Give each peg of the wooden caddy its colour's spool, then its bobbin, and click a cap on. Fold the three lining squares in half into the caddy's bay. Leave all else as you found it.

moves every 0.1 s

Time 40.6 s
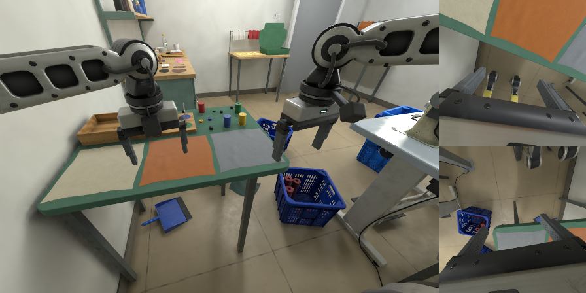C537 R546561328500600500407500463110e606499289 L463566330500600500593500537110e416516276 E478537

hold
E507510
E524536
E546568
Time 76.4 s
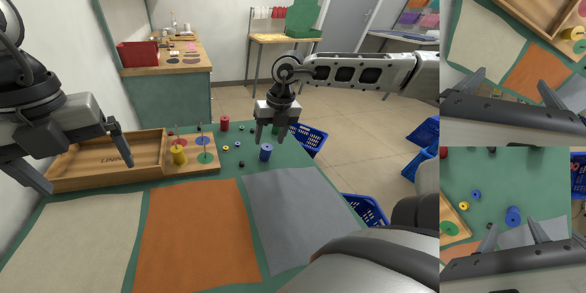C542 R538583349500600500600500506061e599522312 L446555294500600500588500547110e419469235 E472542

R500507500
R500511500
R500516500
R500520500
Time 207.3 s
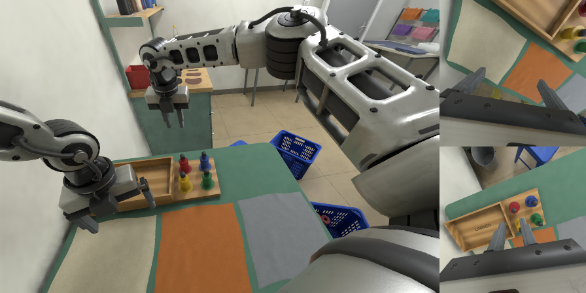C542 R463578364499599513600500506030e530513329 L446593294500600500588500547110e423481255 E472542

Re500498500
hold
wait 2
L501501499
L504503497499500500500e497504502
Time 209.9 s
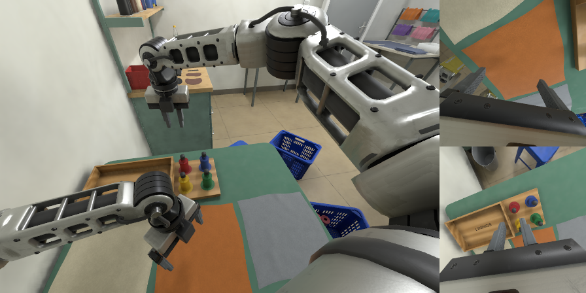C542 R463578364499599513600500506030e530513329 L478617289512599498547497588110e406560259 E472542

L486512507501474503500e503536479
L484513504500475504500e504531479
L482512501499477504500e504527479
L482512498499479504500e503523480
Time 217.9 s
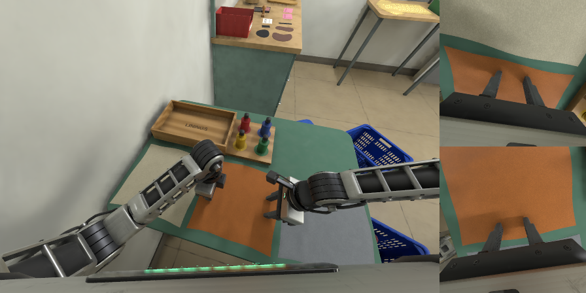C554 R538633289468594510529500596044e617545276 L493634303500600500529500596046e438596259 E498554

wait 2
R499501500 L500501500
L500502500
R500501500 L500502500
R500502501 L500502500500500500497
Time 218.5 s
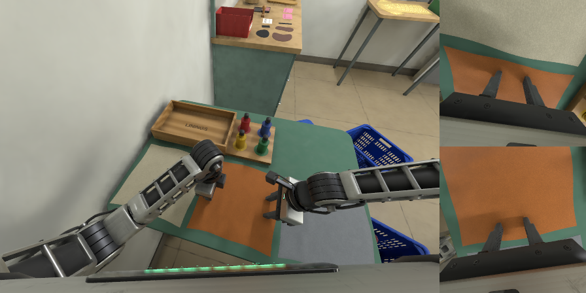C554 R537633289468594510529500596044e617545276 L493634303500600500529500596046e438596259 E498554

L500502500500500500509
hold
hold
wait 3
R500502501500500500495 L500502500500500500495
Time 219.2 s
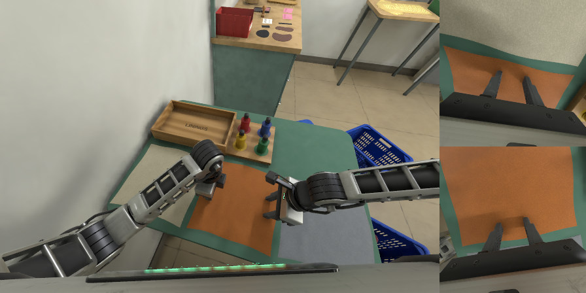C554 R537633289468594510529500596044e617545276 L493634303500600500529500596044e438596259 E498554

hold
L500503500500500500495
R500501500
R500501500500500500495 L500502500500500500494
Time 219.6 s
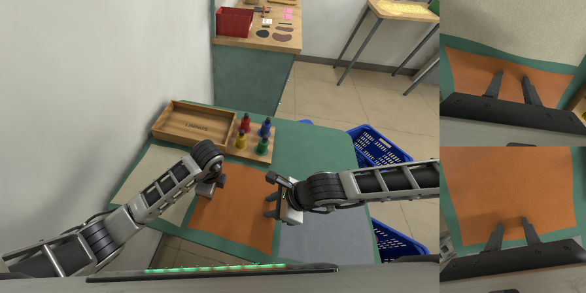C554 R537633289468594510529500596039e617545276 L493634303500600500529500596040e438596260 E498554

R500502500
hold
hold
R500501500500500500494 L500503500500500500494
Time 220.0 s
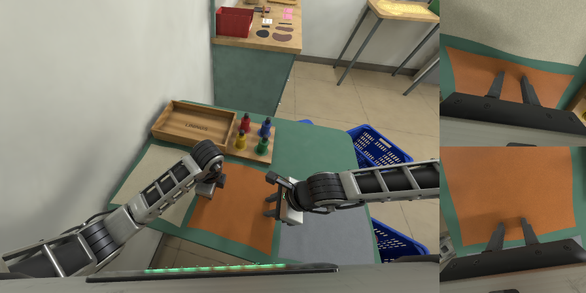C554 R537633289468594510529500596029e617545276 L493634303500600500529500596029e438596259 E498554

R500502500 L500502500
hold
hold
R500502500500500500495 L500502500500500500495
hold
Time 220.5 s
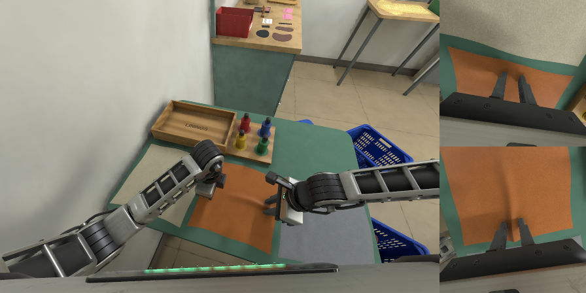C554 R537633289467594510529500596025e617545276 L493634303500600500529500596025e438596259 E498554

hold
hold
R500502501499500500494 L500502500500500500494
L500503500
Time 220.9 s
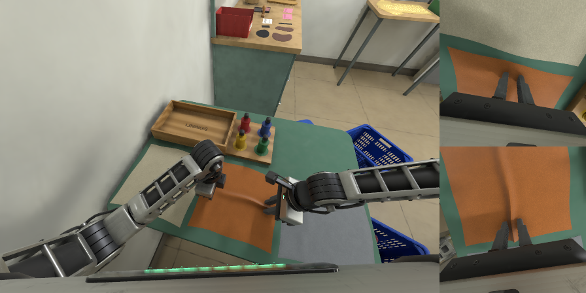C554 R537633289467594509529500596019e617545276 L493634303500600500529500596019e438596260 E498554

R501501501
hold
R500502500500500500496 L500502500500500500494
hold
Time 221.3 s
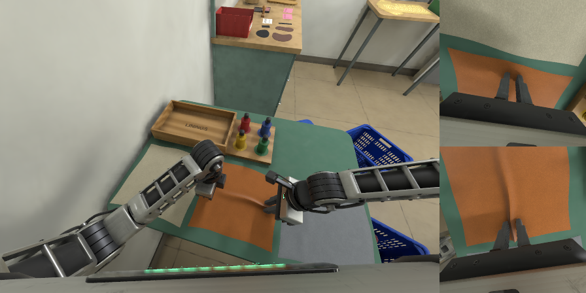C554 R537633289467594509529500596015e617545276 L493634303500600500529500596014e438596259 E498554

hold
L500503500
R500502500500500500494 L500503500500500500496
hold
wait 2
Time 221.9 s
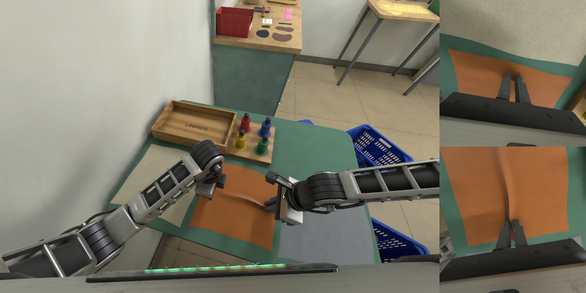C554 R537633289467594510529500596009e617545276 L493634303500600500529500596011e438596260 E498554

R500502500500500500497 L500503500500500500496
hold
R501503500500500500504
hold
R501502500500501499495 L500503501500500500495
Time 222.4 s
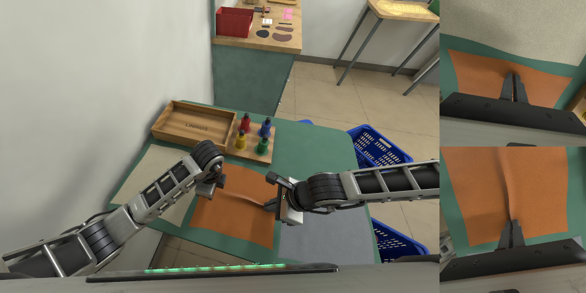C554 R537633289467594510529500596004e617545276 L493634303500600500529500596000e438596260 E498554

hold
R500503500499500500500
hold
hold
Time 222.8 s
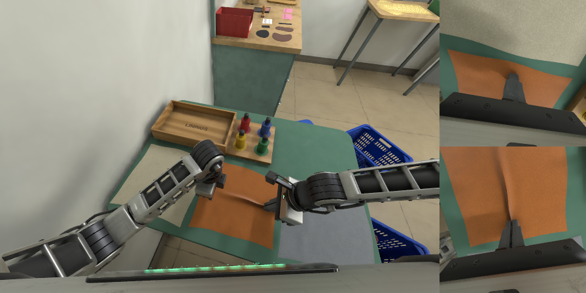C554 R537633289467594510529500596002e617545276 L493634303500600500529500596000e438596260 E498554

R501502501
hold
L500502500
R500503501
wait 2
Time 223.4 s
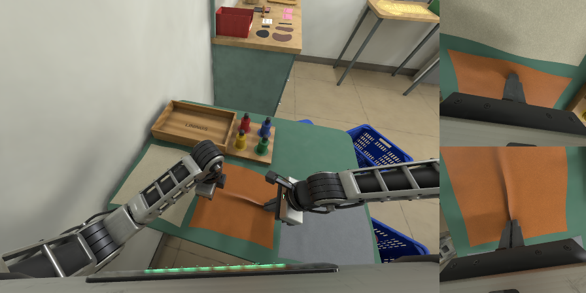C554 R537633289467594509529501596002e617545276 L493634303500600501529500596000e438596260 E498554

L500498500
L500495500500500500516e496497506
L500493501e494496509
L499493501500500500540e495496508
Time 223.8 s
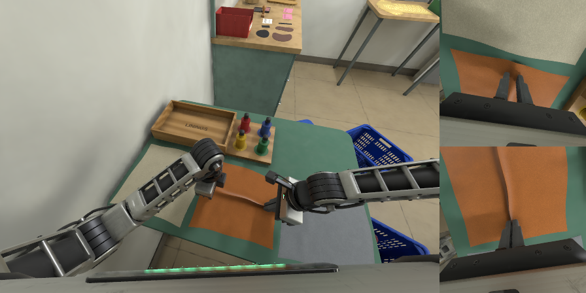C554 R537633289467594509529501596002e617545276 L493632303500600501529499596030e436595262 E498554

L500496500499500500533e496497506
L500498500e496497506
L500500501e495497506
L500502501e495497505
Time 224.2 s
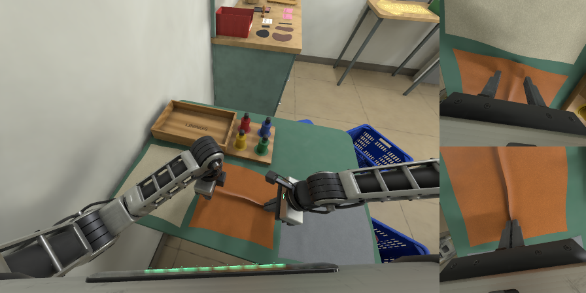C554 R537633289467594509529501596002e617545276 L493631303500600500529500596049e434593264 E498554

L500505500e495497504
L500506500e494497504
L500506500e495497504
L500506500e495497503
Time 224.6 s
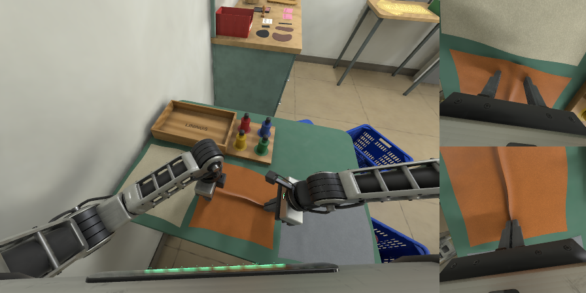C554 R537633289467594509529501596002e617545276 L493634303499600500529500596049e432592266 E498554

Le497498502
hold
hold
L500501500
L500502500
L500503500
L500504500
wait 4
L500504500500500500494
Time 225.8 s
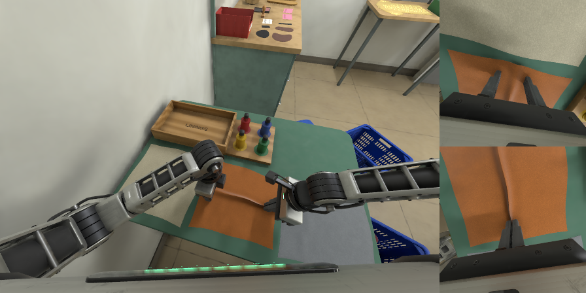C554 R537634289467594509529501596002e617545276 L493634303499600500529500596049e432592267 E498554

hold
hold
hold
L500504501500500500493
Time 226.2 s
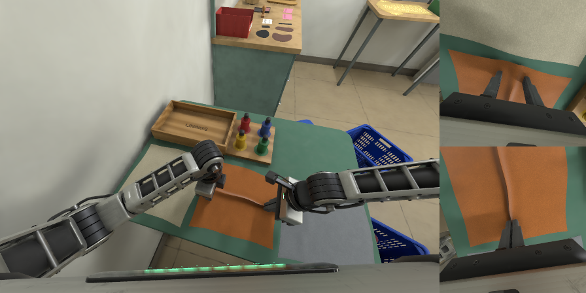C554 R537634289467594509529501596002e617545276 L493634303499600500529500596044e432592267 E498554

hold
hold
hold
L500504500500499500494
hold
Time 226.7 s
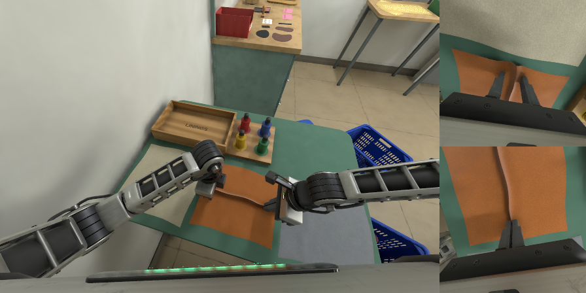C554 R537634289467594509529501596002e617545276 L493634303499600500529500596033e432592267 E498554

hold
hold
L500504500500500500493
hold
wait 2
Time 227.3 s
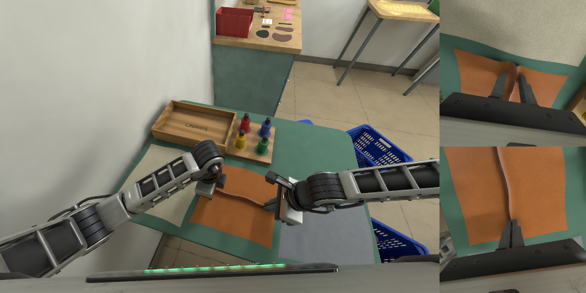C554 R537634289467594509529501596002e617545276 L493634303499600500529500596027e432592267 E498554

L500504500500500500494
hold
hold
hold
L500504501500500500493
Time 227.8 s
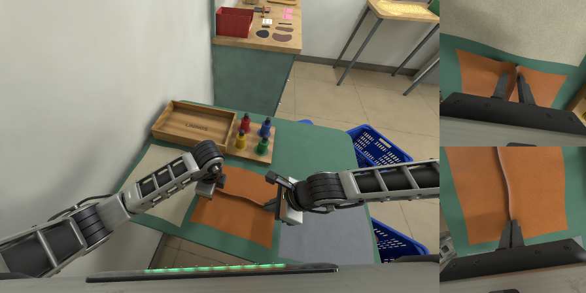C554 R537634289467594509529501596002e617545276 L493634303499600500529500596022e432592267 E498554

hold
hold
hold
L500503500500500500494
hold
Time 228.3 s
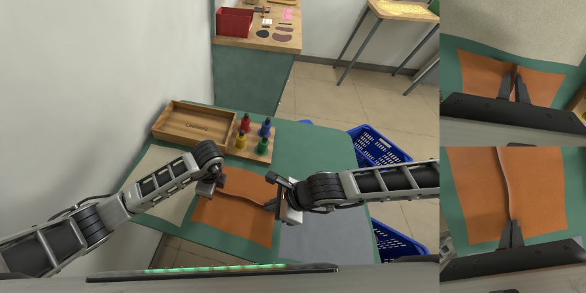C554 R537634289467594509529501596002e617545276 L493634303499600500529500596011e432592267 E498554

hold
hold
L499503500500500500497
L499504500500500500497
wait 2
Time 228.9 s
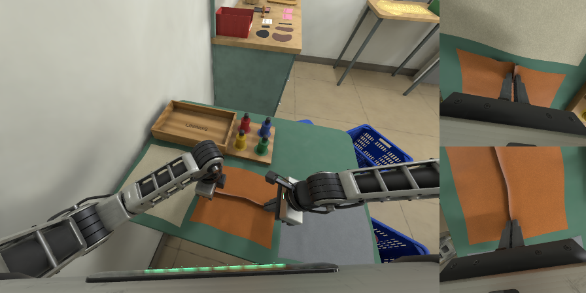C554 R537634289467594509529501596002e617545276 L493634303500600501529499596006e432592267 E498554

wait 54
R501502501 L499502501
R502501501 L499501501e497498504
R502500501 L499501501499500500495e496497504
Le497498502
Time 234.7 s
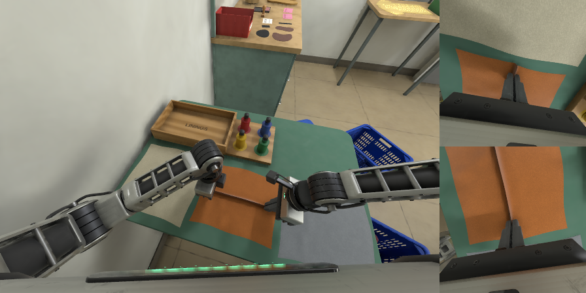C554 R537633289467594509529501596002e617545276 L493634303500600500529500596002e431591268 E498554

R501498501 L500499500500500500500
R501495501 L500496501e496496506
R501492502501500499500 L500492502501500500500e495494509
R500490502 L500490502501499500500e495494509
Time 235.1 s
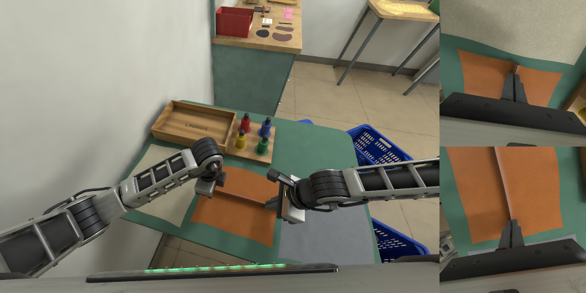C554 R538631290468594510529499596002e617544275 L493632303500600501529499596002e430589270 E498554

R500487503502500500500 L500487502502499500500e494492511
R501484504503499499500 L500484503503500499500e493489514
R502481505504499499500 L501481506503500499500e493487516
R502479507504500499500 L501479507504499499500e493485517
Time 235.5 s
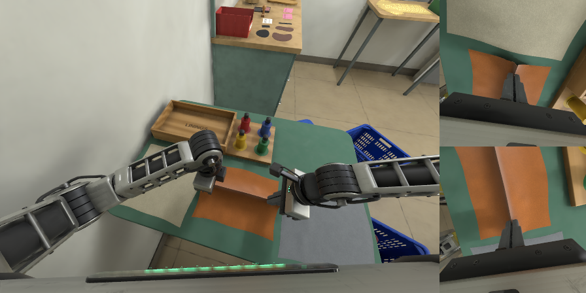C554 R538623292469594514528495596002e619541274 L493624305501600505528495596002e427585276 E498554

R502479509505500498500 L502478508505499498500e493484517
R502479509506499498500 L502479508506500498500e493484516
R502479509506499498500 L502479509506500498500e494483516
R502479510506500498500 L502479509506500498500e494482516
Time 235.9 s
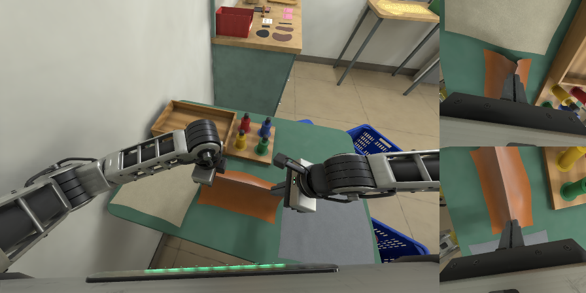C554 R539614296471593522527486595002e621537272 L494615309504599514527485595002e424578283 E498554

R502479510507500498500 L502479509507500498500e494482515
R501481509506499498500 L502479509507499498500e495481515
R501487507504499499500 L502480508506499499500e495480515
R500495504502500499500 L501483507505500499500e496481513
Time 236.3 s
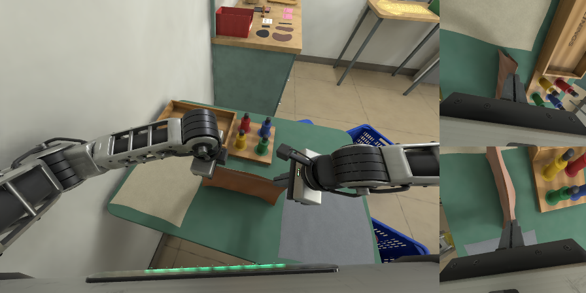C554 R540607299473592528526479594002e622534271 L495607312506597523526477594002e422570289 E498554

R500499501 L501490504503500499500e497489507
hold
L500500500
hold
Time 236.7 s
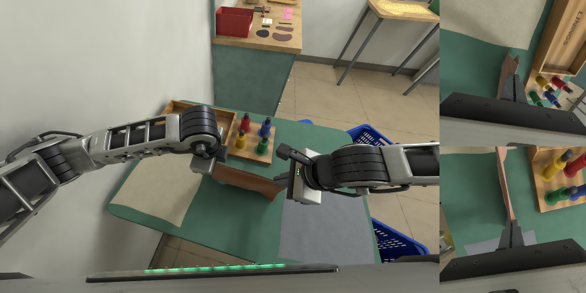C554 R539607299473592529526478594002e622534271 L495604313507597525526474593002e421567291 E498554

hold
hold
hold
hold
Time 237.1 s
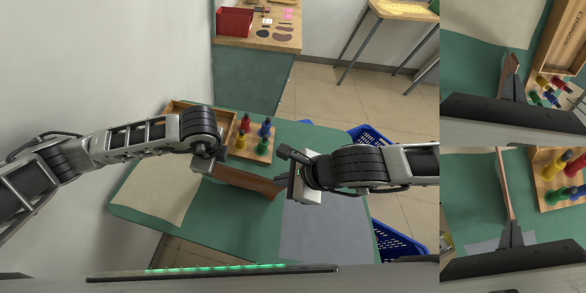C554 R539607299473592529526478594002e622534271 L495604313507597525526474593002e421567291 E498554

hold
hold
hold
hold
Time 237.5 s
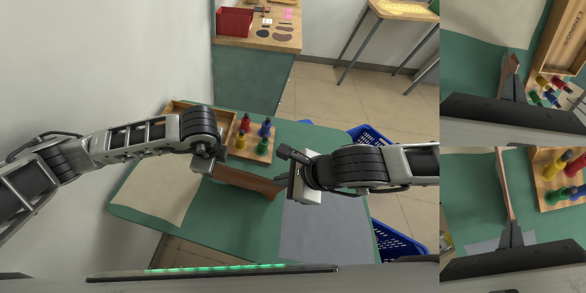C554 R539607299473592529526478594002e622534271 L495604313507597525526474593002e421567291 E498554

hold
hold
hold
hold
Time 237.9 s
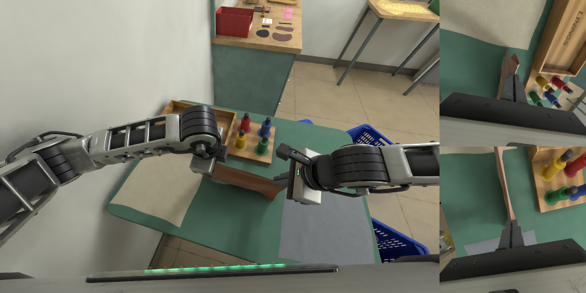C554 R539607299473592529526478594002e622534271 L495604313507597525526474593002e421567291 E498554

hold
hold
hold
hold
R500499501
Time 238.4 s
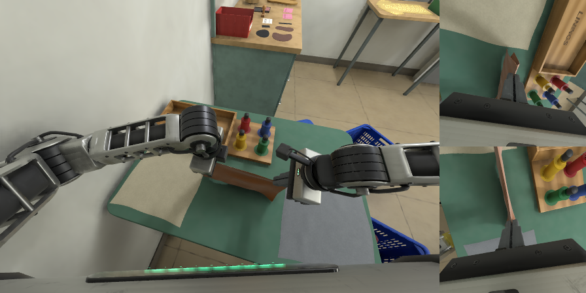C554 R539607299473592529526478594002e622534271 L495604313507597525526474593002e421567291 E498554

R500497504501500500500 L500500502
R501492509503500500500 L500497507501500500500
R501488514504500499500 L501492513502500499500
R501483519504500499500 L502487519503500499500
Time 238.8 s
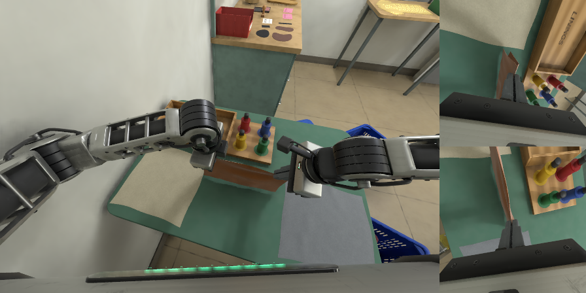C554 R540604303474591532526475593002e622533271 L495603316507596526526473593002e421566292 E498554

R502480524505500499500 L502484523504500499500
R502478527505500499500 L502482525504500498500
R501477527505500499500 L501480525504500498500
R499476524505500499500 L499477523504500499500
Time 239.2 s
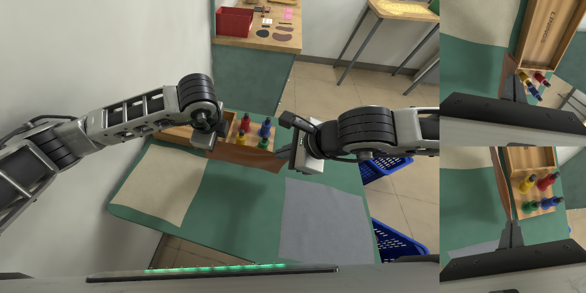C554 R540593315475589539526467591002e621529273 L496594327509594532525466591002e422561295 E498554

R498475521505500499500 L497475521504500499500
R496473519504500499500e495487509 L496474519504499499500e499492504
R494473518503500499500e494485511 L494473518503500499500e499488505
R493475518503500499500 L494474519503500499500e497484506
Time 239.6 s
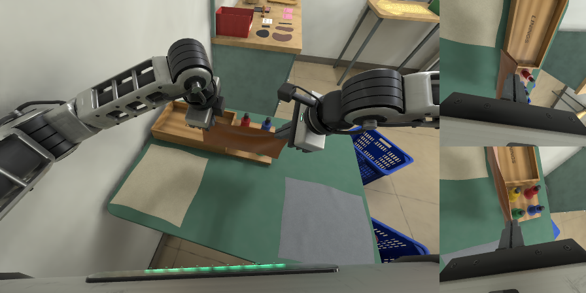C554 R538582323476587544525462589002e619524276 L494583336511592537525462589002e422556298 E498554

R493477520503500499500 L492477520503500499500
R491483524502500499500 L491484523503500500500
R489490527502500499500 L489490526
R487494529 L487494529501500499500
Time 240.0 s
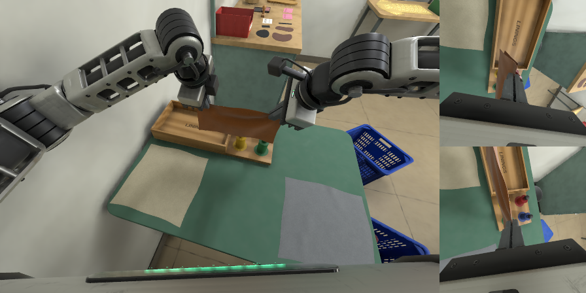C554 R534576334478586546524459588002e614521283 L490577346511591539525459588002e420550299 E498554

R487496529502500500500 L485496530502500499500
R485496529 L483496531
R484495529 L480495532502499500500
R481496529502500499500 L478495531
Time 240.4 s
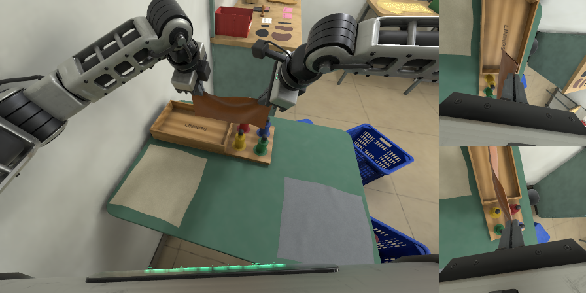C554 R528574347477585548525458587002e606520291 L484575358512591540525458587002e418548300 E498554

R481498529e479495518 L475496531502499499500
R478499526 L473497529
R475499524 L468499527502498500500
R495498498 L495499498501500499500 B500500500
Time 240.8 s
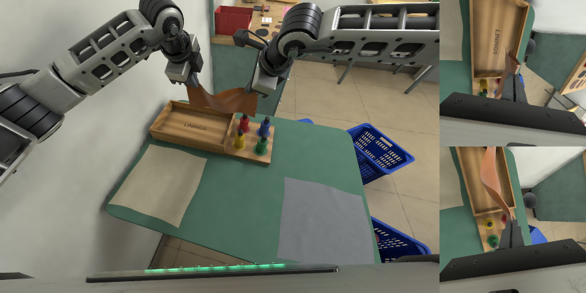C554 R520574357477585548524457587002e596519298 L480575365513590541526457587002e417546300 E498554

R505498488
hold
hold
hold
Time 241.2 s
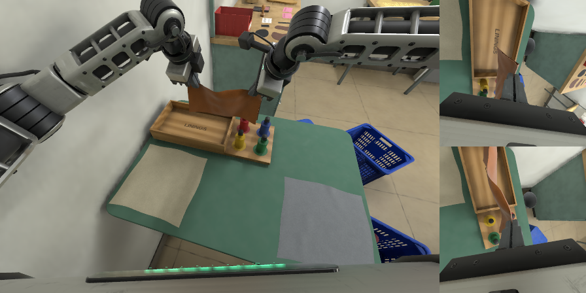C554 R523574354478584549524456587002e599519297 L481575365513590542526456586002e418546300 E498554

L496500500500500499500
Le502505499
Le505510499
Le506513498
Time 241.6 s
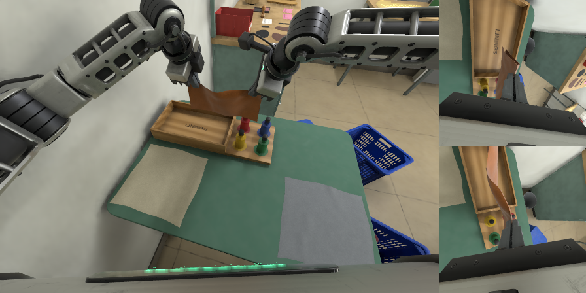C554 R523574355478584549524456587002e600519297 L481574366514590541525456586002e420548300 E498554

hold
hold
hold
hold
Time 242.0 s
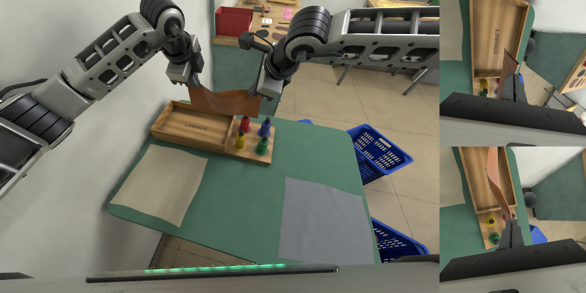C554 R523574354478584549524456587002e600519297 L481575365514590541525456586002e421550300 E498554

hold
hold
hold
hold
